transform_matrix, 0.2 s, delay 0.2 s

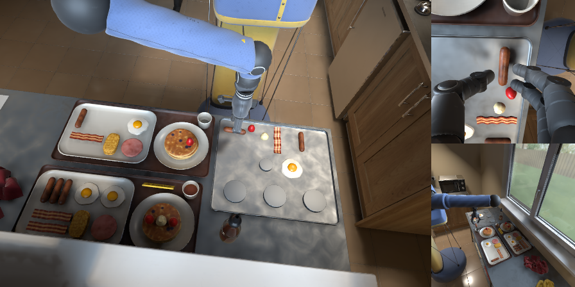R 509 -88 69, -2 0 -100, -99 13 2, 29, tips 0 -26 177, 15 25 178, -15 25 178. Base. Camera 1116 -227 938, -51 6 -86, -1 100 7
matrix: -0.132 -0.991 -0.018 0.509 -0.991 0.132 0.002 -0.088 0.000 0.019 -1.000 0.069; gripper: 0.029; thumb: 0.000 -0.026 0.177; index: 0.015 0.025 0.178; middle: -0.015 0.025 0.178
base: 0.000 0.000 0.000

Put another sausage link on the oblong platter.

matrix: -0.137 -0.990 -0.019 0.509 -0.991 0.137 0.002 -0.088 0.000 0.019 -1.000 0.065; gripper: 0.031; thumb: 0.000 -0.027 0.177; index: 0.015 0.026 0.178; middle: -0.015 0.026 0.178
